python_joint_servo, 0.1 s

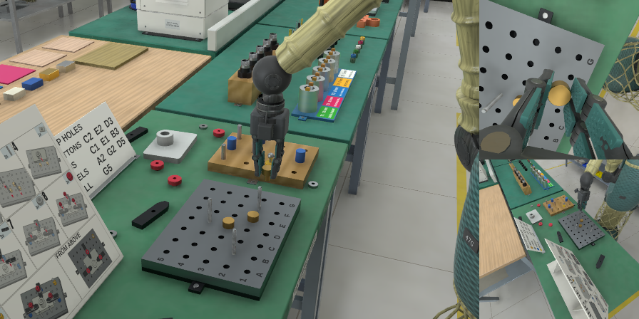R joints 164 -1 -5 120 3 -45 -72, 602 -254 159, -2 0 -100, -91 41 1, 26. Torso joints 583. Base. Camera 842 889 815, -13 -87 -48, -99 13 3
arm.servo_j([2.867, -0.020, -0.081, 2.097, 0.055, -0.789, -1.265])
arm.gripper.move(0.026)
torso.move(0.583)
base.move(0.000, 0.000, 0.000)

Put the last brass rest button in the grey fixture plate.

arm.servo_j([2.833, -0.048, -0.027, 2.054, 0.074, -0.789, -1.235])
arm.gripper.move(0.020)
